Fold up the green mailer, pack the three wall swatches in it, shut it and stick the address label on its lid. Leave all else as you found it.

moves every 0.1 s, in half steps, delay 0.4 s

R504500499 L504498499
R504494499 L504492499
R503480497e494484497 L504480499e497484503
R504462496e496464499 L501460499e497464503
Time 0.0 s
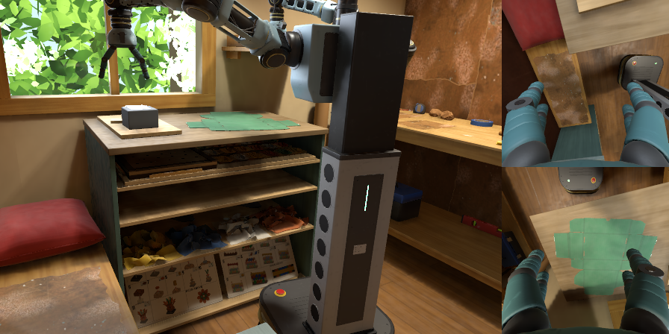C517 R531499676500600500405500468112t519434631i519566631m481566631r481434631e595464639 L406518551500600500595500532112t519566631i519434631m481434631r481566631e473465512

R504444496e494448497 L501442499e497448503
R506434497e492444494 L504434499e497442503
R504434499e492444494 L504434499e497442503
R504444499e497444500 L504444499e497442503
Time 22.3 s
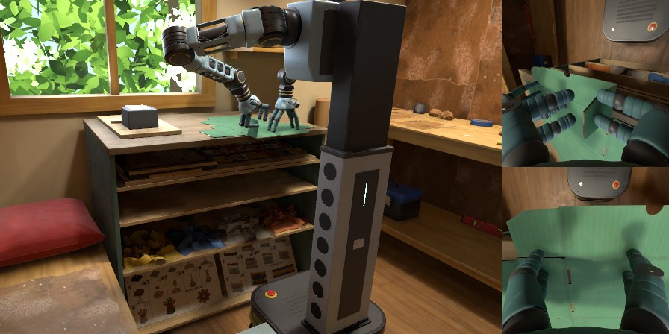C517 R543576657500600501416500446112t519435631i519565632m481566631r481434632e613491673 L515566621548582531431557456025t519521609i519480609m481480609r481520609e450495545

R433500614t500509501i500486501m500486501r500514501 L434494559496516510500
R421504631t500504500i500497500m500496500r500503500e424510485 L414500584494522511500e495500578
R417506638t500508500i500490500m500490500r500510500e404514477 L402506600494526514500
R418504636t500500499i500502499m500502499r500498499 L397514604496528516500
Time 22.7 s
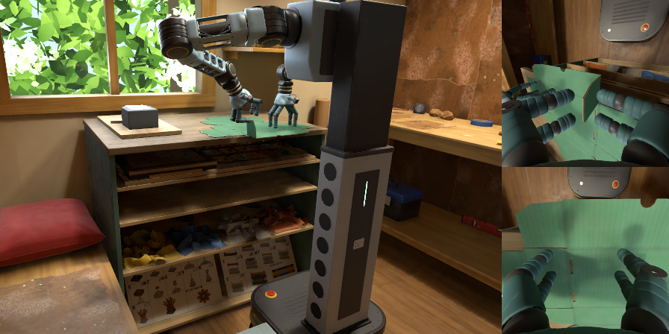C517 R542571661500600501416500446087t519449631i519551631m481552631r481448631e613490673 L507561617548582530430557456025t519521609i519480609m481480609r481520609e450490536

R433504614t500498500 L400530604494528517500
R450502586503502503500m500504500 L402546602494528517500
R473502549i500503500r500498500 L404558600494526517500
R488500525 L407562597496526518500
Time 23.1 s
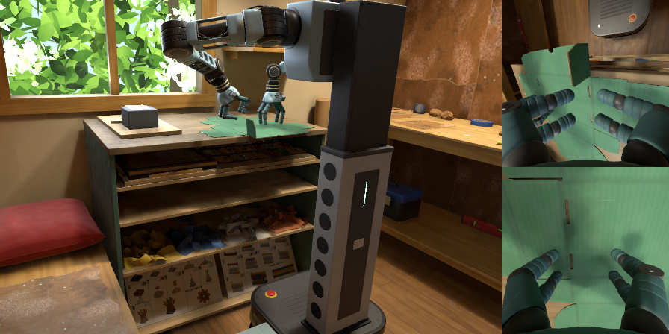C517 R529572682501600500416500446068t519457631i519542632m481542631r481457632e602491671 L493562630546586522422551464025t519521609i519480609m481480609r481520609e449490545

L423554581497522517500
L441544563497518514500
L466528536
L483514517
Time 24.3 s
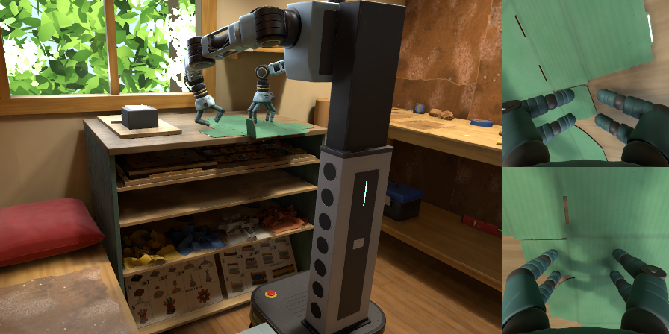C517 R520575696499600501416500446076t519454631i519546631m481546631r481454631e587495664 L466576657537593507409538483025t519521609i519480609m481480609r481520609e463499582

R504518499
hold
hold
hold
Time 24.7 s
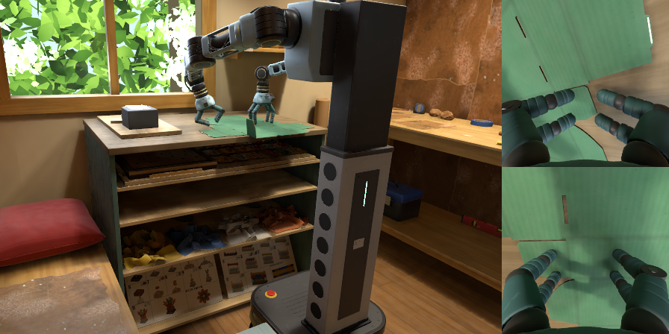C517 R520575696499600501415500447076t519453631i519546631m481546631r481454631e585496663 L467576656537593507409537483025t519521609i519480609m481480609r481520609e463499582

hold
Rt500502501 L500500503
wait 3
Rm500501500 L501500501
hold
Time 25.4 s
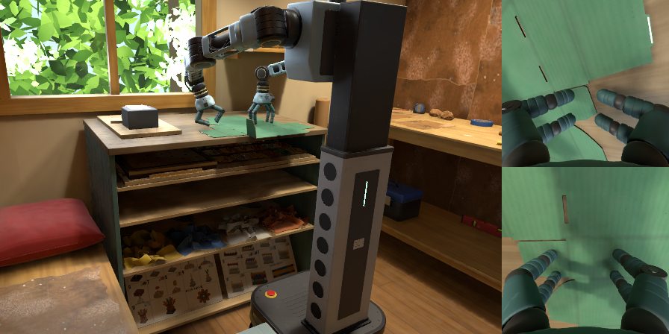C517 R520575696499600501415500447076t519453631i519546631m481546631r481454631e585497663 L467576656537593507409537483025t519521609i519480609m481480609r481520609e463499583

hold
L503508500
Rt500502501 L506514497
Rt500503501i500501501 L507522499
L510524501e510506507
L514518506e511504509
L517510511e511500511
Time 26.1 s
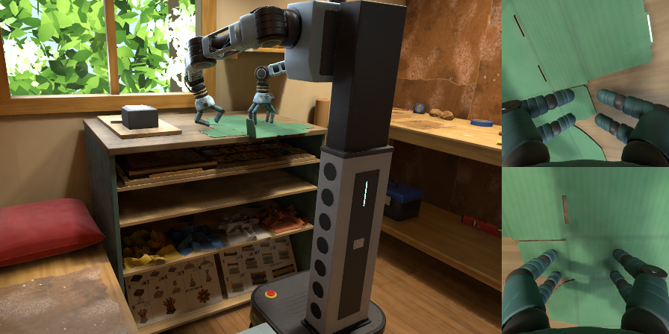C517 R520575696500600501415500447076t519453631i519546631m481546631r481454631e585497662 L466576656537593507409537483025t519521609i519480609m481480609r481520609e463500583

Ri500500501 L518502513503498500500
Rt500502500 L520500511508500500500
L518498510523500497500
Rt500503500m500499500 L515494507537502497500
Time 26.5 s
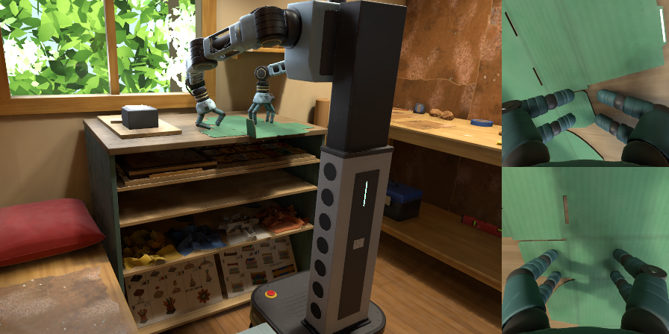C517 R520575696500600500415500447076t519454631i519546631m481547631r481454631e585497662 L468580657537593507409537483025t519520609i519480609m481480609r481520609e464501584

L515490507550500496500r500496500
L514488506557498495500r500494499
L515486507559492495500r500497500
Rt500505500 L517486509554482495500t500499500i500503499m500503499r500495498
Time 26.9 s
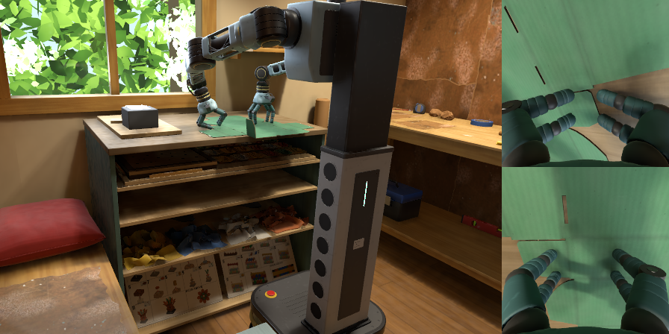C517 R520575696499600500415500447076t519453631i519545631m481547631r481454631e585497662 L469579658536592513409538484025t519520609i519480609m481480609r481525609e463501582

L517490511541466496500t500498499i500504498m500504498r500493497e481502438
Ri500502500r500502500 L517494514525452497500i500504498m500504498
Rt499505501 L515498513514440497500t500502501i500498501m500498501
Ri500503500 L514498511507434496500r500493498
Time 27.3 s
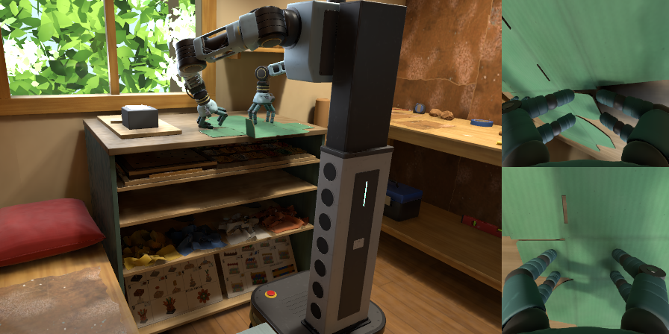C517 R520575696499600500415500447076t519452631i519545631m481546631r481453631e585497663 L470577659537584540410543494024t519520608i519480609m481480609r481527612e456502568

Ri500502501 L511496509504436493500r500492498
L507496507499442487500
L503494509487458476500r500493497
R501518499t500503501 L501490510478476463500t500501501
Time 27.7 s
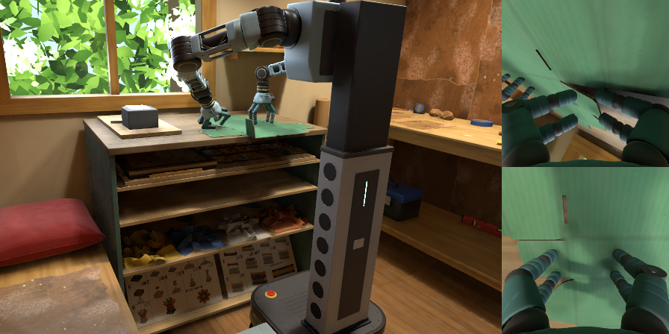C517 R520576696500600500415500447075t519454631i519546631m481546631r481454631e585497663 L471576661523577560414545476021t519519608i519482608m481482608r481525610e453501560

Rr500500501 L501484513469492454500r500494498
L507478516468504453500
L517472520472518460500r500497499
Rr500499500 L525468523480528472500t500499499r500499500
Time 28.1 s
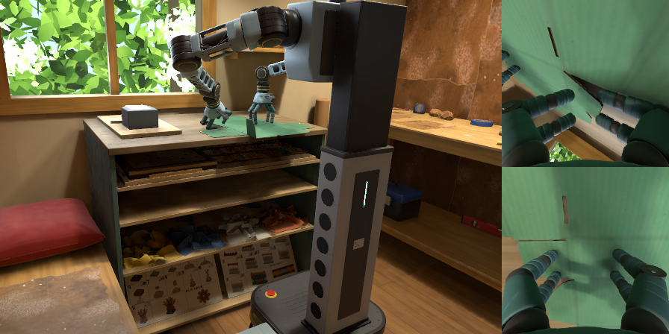C517 R520575696500600500415500447075t518454631i519546631m481546631r481454631e585497663 L471576662511577563428550451025t519521609i519480609m481480609r481521609e453501559

Ri500503501 L537466526497540491500t500498499r500501502
Ri500503500r500500499 L546468530513546507500r500502504
Ri500504500 L559470537518540513500t500498499r500504506
L565470543515528513500t500500499r500503504
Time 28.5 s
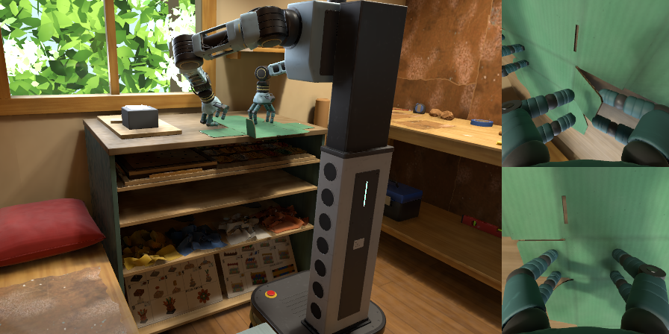C517 R520575696500600500415500447075t518454631i519545631m481546631r481454631e585497662 L471573663530582549440556443026t519522610i519480609m481480609r481516606e454499565

L575482547510516507500t500501500r500503503
L580502550t500501500e528502554
L577530547
Rt500503500 L566550542r500501499
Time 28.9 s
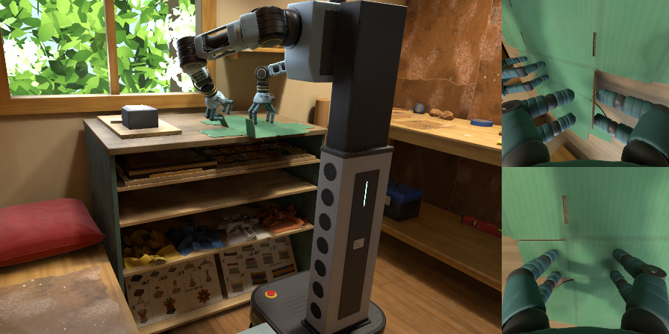C517 R520575696500600500415500447075t518455631i519546631m481546631r481454631e585497662 L478568668539580545428557460024t519520609i519480609m481480609r481518609e456500570

L546556530t500499500r500500498
L528544517
Rr500500501 L504510504t500499501
Rt500502501 L485478490t500505501i500495500m500495500r500505500
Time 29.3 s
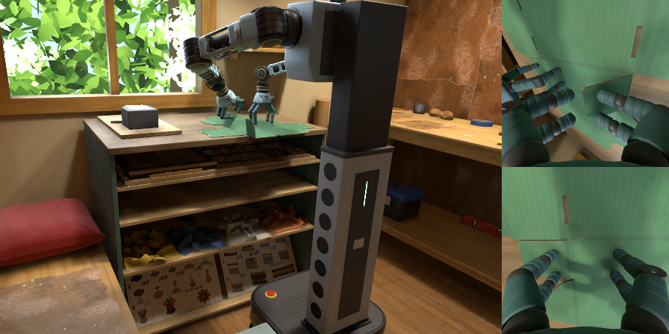C517 R520575696500600500415500447075t518454631i519546631m481546631r481454631e585497662 L490568675539580545425556466026t519521609i519480609m481480609r481521611e460500577

L463452477499500501500t500506502i500495501m500495501
L449446468496500504500t500507501
Ri500502501r500501500 L444462466484498510500
L444484468469496517500t500505503i500496503m500496503r500504503
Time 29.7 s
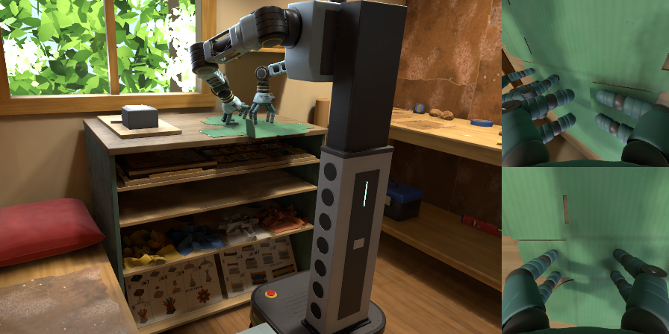C517 R520576696500600500416500446075t519455631i519546631m481546631r481453631e585497662 L495574678539580545425556466025t519520609i519480609m481480609r481521609e464504582

Rt500502501 L449506471453496524500t500503503i500496503m500496503e514462545
R501516499 L456520478443494531500r500503503
R501500499r500501500 L468526484446494533500
R503482497t500504498i500497497m500495495r500505496 L479528490453496535500
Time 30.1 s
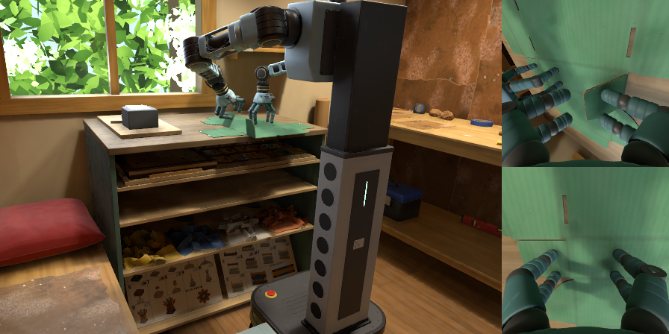C517 R520575696500600500416500446075t519454631i519546631m481546631r481453631e585497662 L487567673537583543423553463035t519526610i519475610m481475610r481525610e460500577

R508474500499496504500t500511487i500488485m500486484r500514484 L490528496464496535500
R520472506494490508500t500514483i500487485m500484482r500516482 L499526499473498535500
R554482517483474520500t500513484i500486484m500487485r500513485 L504528499480500531500
R590496532471458531500t500509488i500489488m500491489r500509489 L507530499486500525500
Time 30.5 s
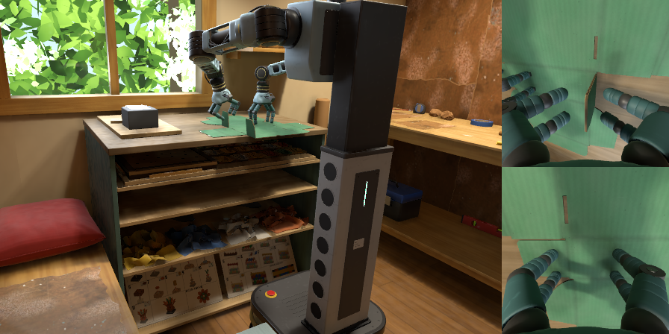C517 R520575696500600500416500446075t519454632i519546632m481546631r481454631e585497662 L480570669522596518419529449041t519529613i519472613m481472613r481529613e463495584

R613508543463446539500t500508493i500491491m500491494r500508493e600522528 L506536500
R617512548461444541500t500508496i500492495m500493496r500508496 L507540501
R587512535470458532500t500503499i500496498m500496498r500504498 L506538500
R554508520481474521500t500508495i500488493m500488493r500512493 L501530499
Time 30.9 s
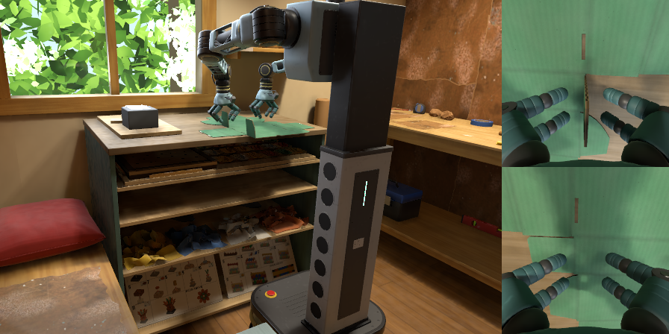C517 R524572698495600495420493440044t519471614i519531616m481529614r481471614e591495666 L478575668505600503416506446041t519529613i519472613m481472613r481529613e470494593

Rt500502499i500497498m500498499r500503499 L499520496
R507506501t500505498i500492496m500493497r500507497 L497518494499500501500i500498502m500498502
R500506500500498500500t500498502i500503503m500504503r500496503 Li500497503m500497502
Lm500497503
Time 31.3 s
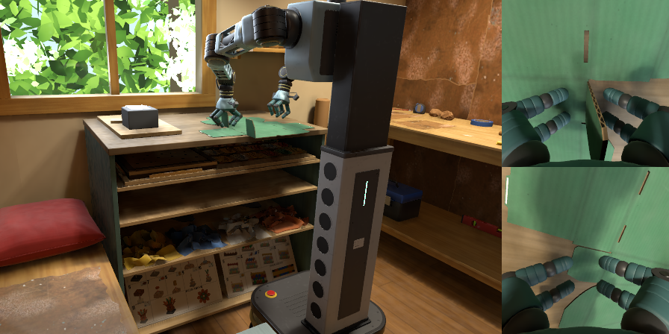C517 R540574704479594472443465425028t519478609i519523610m481522609r481478609e606498670 L479580669500600501416500446040t519529613i519473612m481473612r481529613e475497597

Li500496504m500496503
R499502499i500502501
R499504499 Li500495504m500495504
hold
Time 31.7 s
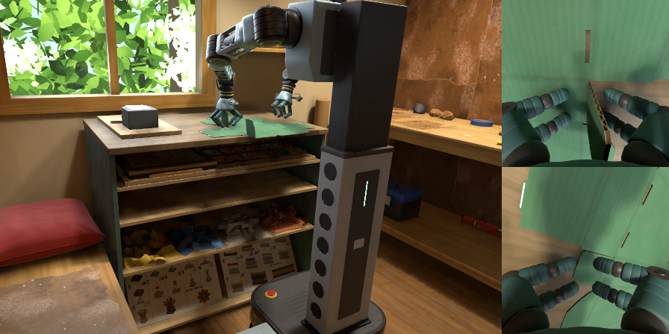C517 R542574705478593470447462424020t519481608i519517607m481517607r481483607e605500669 L480580669501600501416501446039t519529613i519473611m481473611r481529613e476497598

Li500494505
R497502500 Lm500494505
R497504500
Li500494505m500494505
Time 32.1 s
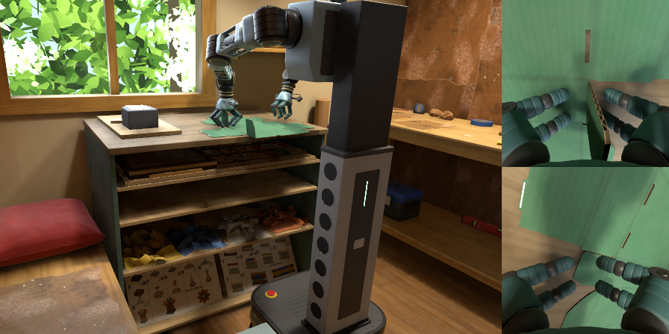C517 R542575705478593470447463424024t519480609i519520609m481520609r481480609e605500669 L480580669501600501416501446040t519529613i519473611m481473611r481529613e476497598

R499504499 Li500493505m500494505
Lm500493505
Li500493506
hold
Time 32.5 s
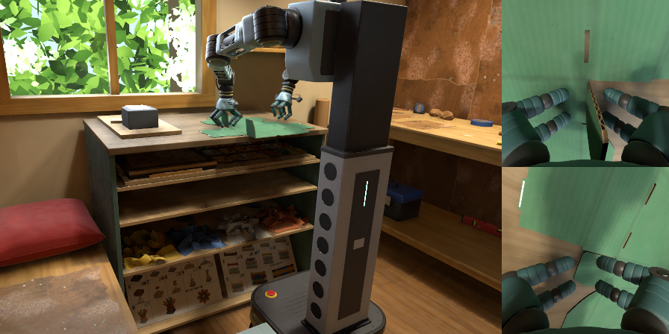C517 R542575705478593470447463424025t519480609i519520609m481520609r481480609e605500669 L479580669501600501416502446040t519529613i519473612m481473612r481529613e476497597

hold
Li500493505
Lm500493504
R496502501
Li500492505
Lm500492504
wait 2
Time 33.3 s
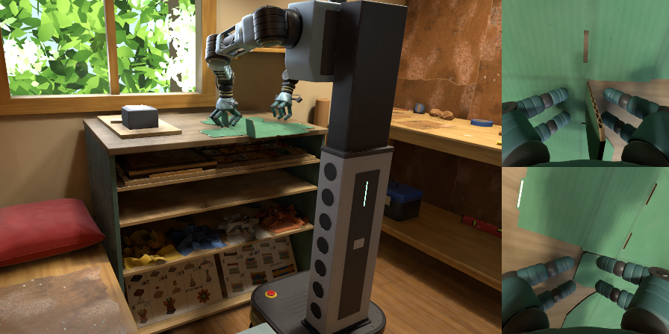C517 R542576705478593470447463424025t519480609i519520609m481520609r481480609e605501669 L479580669501600502416502446041t519529613i519472613m481472613r481529613e476497597

R501508499
R503514497499502499500
R503520497
R497524497
R492518494 Li500492506
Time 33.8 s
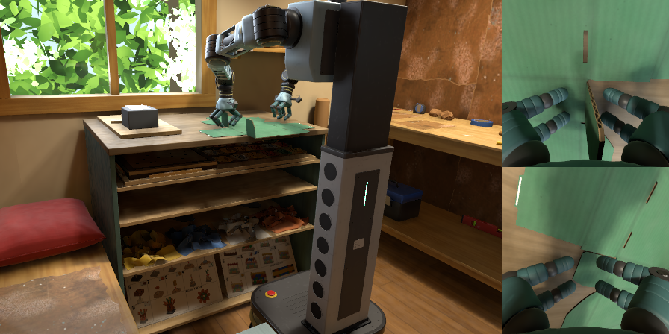C517 R542576705478593470447463424025t519480609i519520609m481520609r481480609e604501669 L479580669501600502416502446041t519529613i519472613m481472613r481529613e476497597

R483512491 Lm500492504
R482504490501502501500
R482502490503500506500
R483500491507500518500 Li500491505m500492504
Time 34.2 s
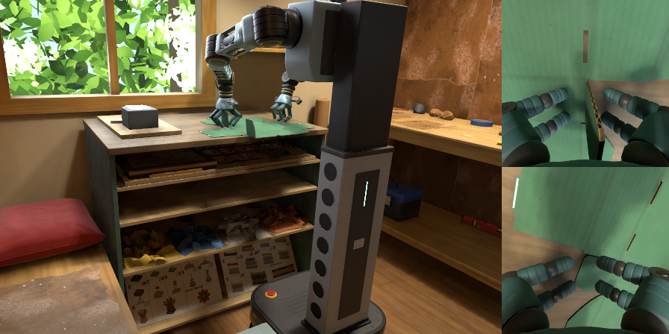C517 R542578704478593470446462425025t519480609i519520609m481520609r481480609e603502668 L479580669501600502416502446041t519529613i519472613m481472613r481529613e476497597

R486496491512498530500
R487492490517498543500r500504500
R489488489519500551500r500506500
R487486487519506554500r500508498e609514494 Lm500491504
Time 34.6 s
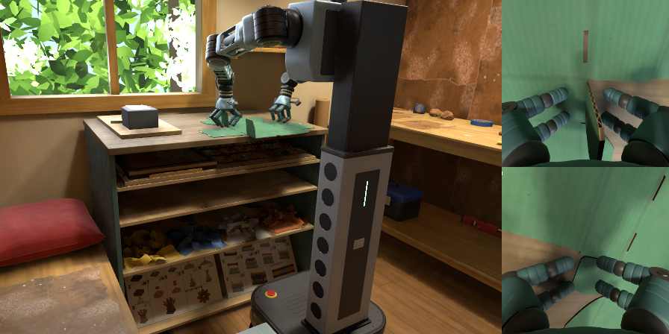C517 R541579703477593471445463425025t519480609i519520609m481520609r481477609e603503668 L479580669501600501416502446041t519529613i519472613m481472613r481529613e476497597

R485486487519514551500r500510497 Li500490505
R482490487515528541500t500499501r500512496
R480494489511542528500t500499501r500513495 Li500489505
R479498490506556517500r500514495 Lm500490504
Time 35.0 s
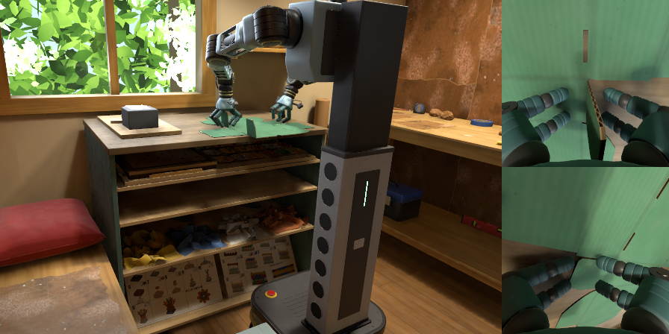C517 R540578703460589478452459422024t519480608i519520609m481520609r481473611e617504669 L479580669501600501416502446041t519529613i519472613m481472613r481529613e476497597

R480500491501562510500t500499501r500515494
R485500493497564508500 Li500489505
R486500494491560506500r500512495
R486496497479546501500e491490506
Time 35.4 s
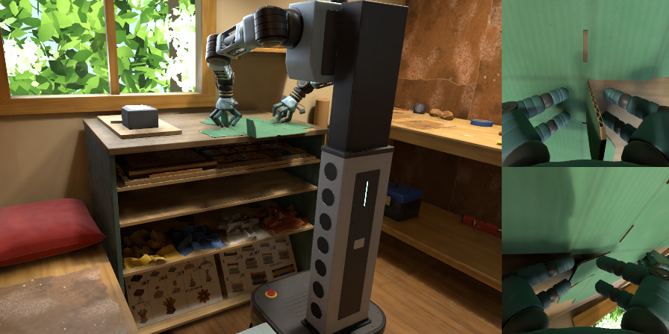C517 R538576703438578494452456424024t519480609i519520609m481520609r481474611e631505668 L479580669501600501416502446041t519529613i519472613m481472613r481529613e476497597

R487492501466530497500 Li500489505
R487488501452514494500r500505498
R484484498444500491500t500500499r500503499
R479480496446488491500r500501501
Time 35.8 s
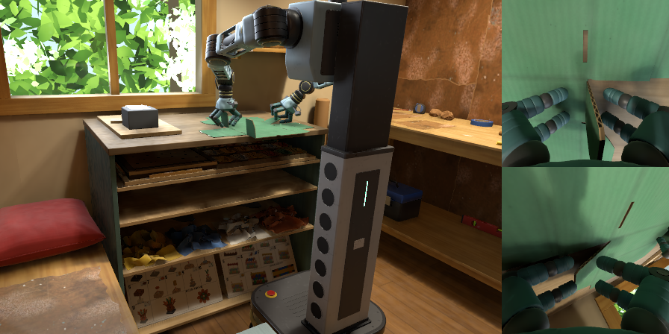C517 R536576704437576516430454445025t519479609i519520609m481520609r481482608e635503668 L479580669501600502416502446041t519529613i519472613m481471613r481529613e476497597

R470474490455478491500r500499502
R465472481479466498500r500497503
R458470474501458504500r500496505
R448470467515458510500t500501500r500494507 Li500488505
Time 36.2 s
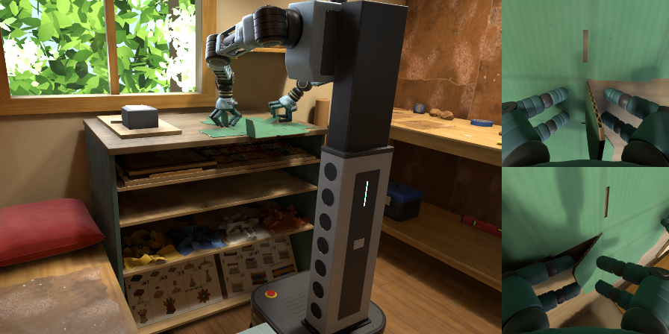C517 R536575704441581507423447466025t519479610i519520609m481520609r481487605e631502669 L479580669501600502416502446041t519529613i519472613m481471613r481529613e476497597

R437474461521462510500r500493508 Lm500491503
R424480457r500493507
R421488454510486504500r500495504e455494502
R421512451r500497502
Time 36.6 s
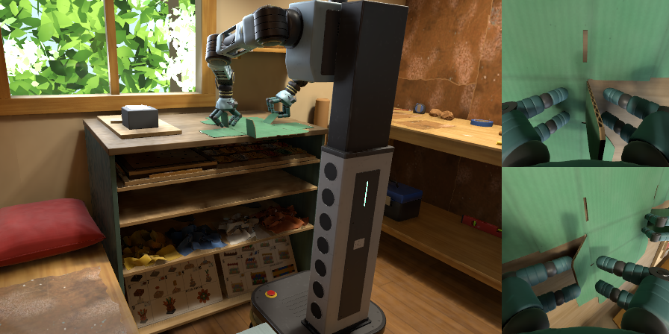C517 R533570702444581486426443464025t519479609i519520609m481520609r481486603e624502670 L479580669501600502416502446041t519529613i519472613m481471613r481529613e476497597

R427536454r500499500
R442550464r500501498 Lm500492503
R459554473r500502497
R480536489
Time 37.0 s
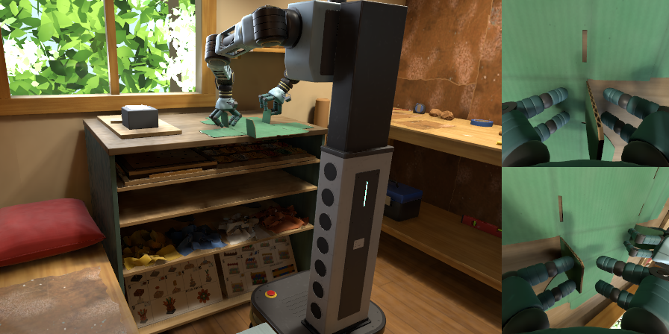C517 R522566696443580484436444447025t519479609i519520609m481520609r481479611e618502670 L479580669501600502416502446042t519529613i519471613m481471613r481529613e476497597

R499508499
R520474514
R538450524 L503518497
R556448537 L503502497
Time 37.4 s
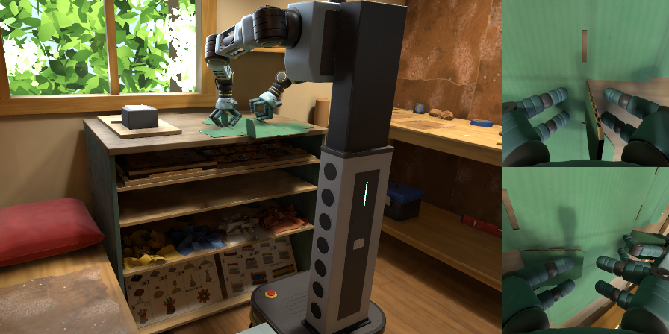C517 R512572689443580484437444446024t519480609i519520609m481520609r481479611e610505668 L479580669501600502416502446042t519529613i519471613m481471613r481529613e476497597

R569458544e556474512 L503484497e499482504
R575468547 L503470497
R575470544 L503458497
R562464532 L503428494i500500499m500502498
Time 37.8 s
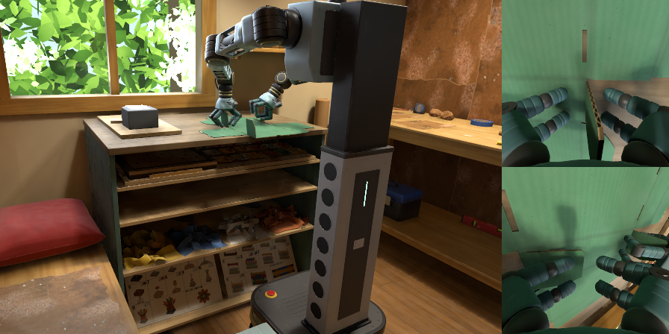C517 R513571690442580484437444446024t519480609i519520609m481520609r481480609e611505669 L479580669501600502416502446042t519529613i519471613m481471613r481529613e476497597

R547462516 L506404489i500505496m500504497
R544472496499500499500 L517402466i500506495
R555488476496500496500 L534420441i500505496
R584504454492500494500 L556450409m500501499e444460446
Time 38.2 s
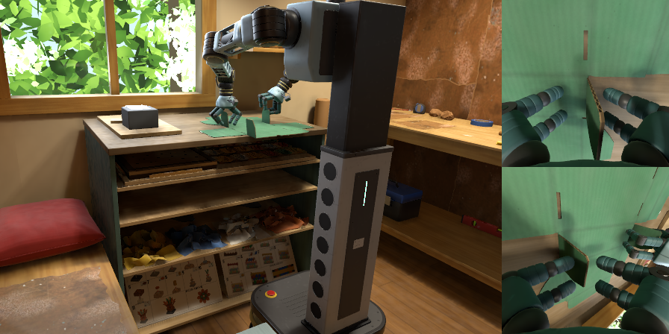C517 R524565698442580484437444446024t519480609i519520609m481520609r481480609e621501670 L479577669500600500416500446048t519529613i519464618m481467616r481529613e474494597

R609514432490500493500 L572474385499502499500e445470439
R617522408487500493500 L582490369e450480435
R613532389486500491500 L585498364e458486440
R603540376486498491500 L580510371
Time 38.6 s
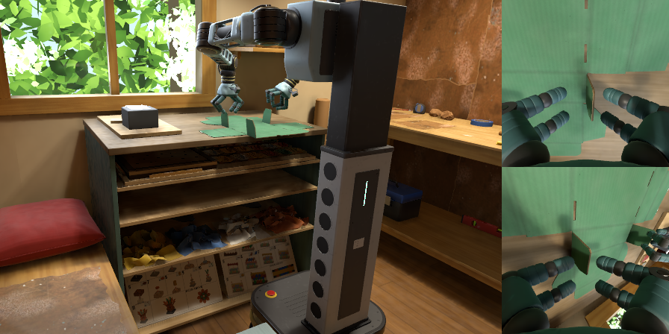C517 R532560699443580484436444447024t519480609i519520609m481520609r481480609e629498670 L481563666499600501416500446043t519529613i519470614m481471613r481529613e468487592

R596546369486498489500 L570526383
R592548368486498489500e574484458 L552558416
R587546369487500490500e564482460 L532586447
R576540386487500493500 L516590473
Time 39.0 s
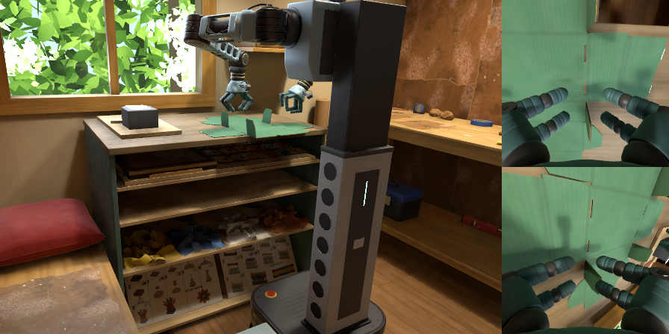C517 R549563687446582480434444450024t519480609i519520609m481520609r481480609e646496666 L493559647499600501416500447041t519529613i519471613m481471613r481529613e459482582

R560532410489500494500 L506578489
R537520441 L503562494
L500556497
L500546497
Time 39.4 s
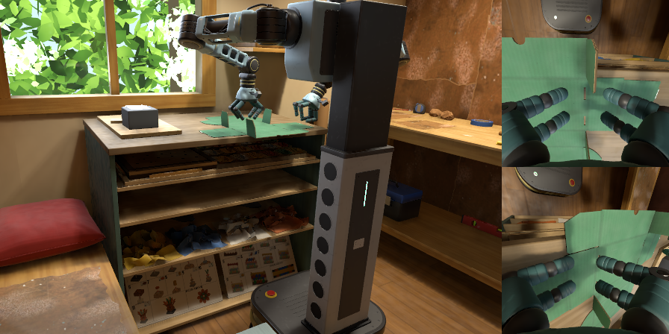C517 R564570667450583474431444454024t519480609i519520609m481520609r481480609e659494659 L502566633499600501415500447041t519529613i519471613m481471613r481529613e457485578

L499534499
hold
Li500499501
hold
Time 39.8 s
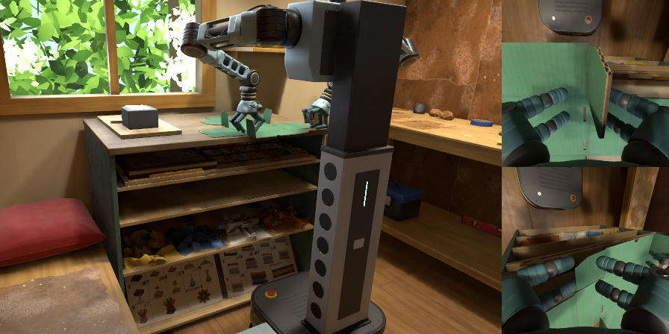C517 R572574656452583471430444456024t519480609i519520609m481520609r481480609e664493655 L503578631500600500415500447041t519529613i519471613m481471613r481529613e458490579

Li500498502m500498502r500502502
hold
Li500497503
Lm500497503r500503503
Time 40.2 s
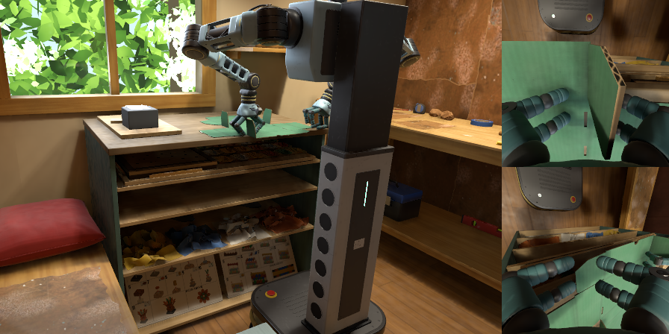C517 R573575655452583470430444456024t519480609i519520609m481520609r481480609e664493655 L504580632500600501416500446040t519529613i519473611m481473612r481527612e459492579

Li500496503
R497498500
Li500496504r500504504
Lm500496503
Li500495504r500505504
hold
Lm500496504
Li500494505m500495504r500506505
R499506499499498501500
R499516499497496506500
R497530500494496508500 Lr500507505
R496542499491498514500 Li500493505m500494504
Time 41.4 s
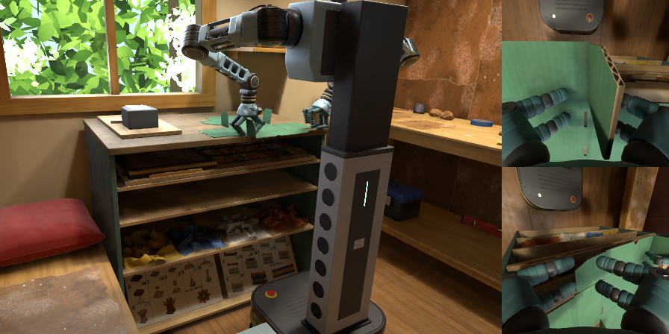C517 R573574655452583470430444456024t519480609i519520609m481520609r481480609e664493655 L503580632500600501416501446040t519529613i519473612m481472612r481527612e458492579

R490542496491500514500
R479530487 Lr500508505
R472508483
R468486481503500497500 Li500492505r500509505
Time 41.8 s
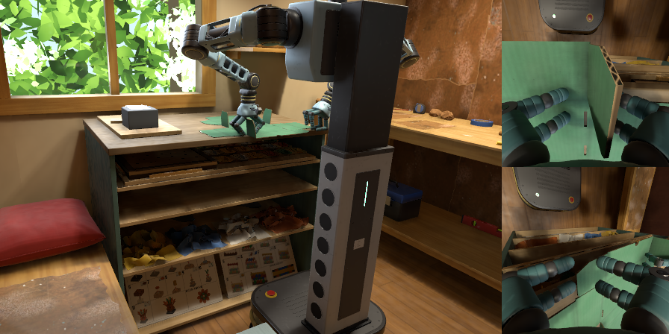C517 R573577655450581468432441456024t519480609i519520609m481520609r481480609e663494655 L503580632500600501416501446040t519529613i519473612m481472613r481527612e458492579

R469464483504500493500
R469446486507500487500 Lm500493503
R461436486507500487500 Li500491504r500510505
R445434484
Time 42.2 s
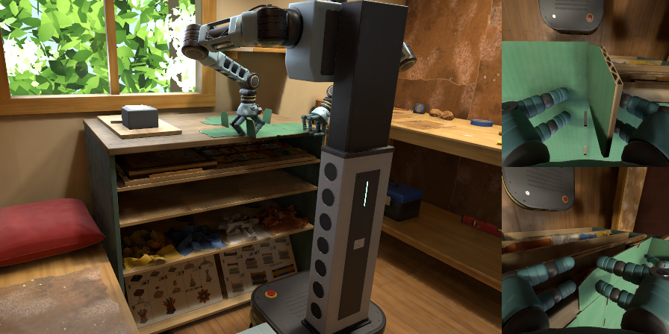C517 R570581653446577465436436458024t519480609i519520609m481520609r481480609e661497656 L503580632500600501416501447040t519529613i519473613m481472613r481527613e458492579

R427442477503500494500e456498532 Lm500492503
R414456464 Li500490504r500511505
R411482455
R413510448r500502499 Lm500492503r500512505
